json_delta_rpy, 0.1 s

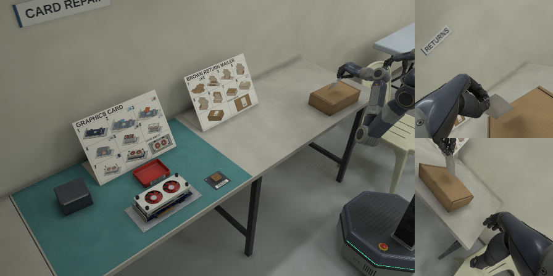R 406 -283 969, 10 4 -99, 93 34 11, 84, tips 15 -3 125, 21 96 126, 4 96 125, -12 97 122, -28 97 106. L 516 43 1006, 59 0 -81, -81 0 -59, 0, tips 16 -41 123, 21 -52 125, 4 -52 125, -12 -47 121, -28 -49 109. Base. Camera -458 1653 1988, 63 -46 -63, -59 -81 0

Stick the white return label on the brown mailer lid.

{"base": {"forward": -0.6, "left": -11.4, "turn_left": -0.1}}
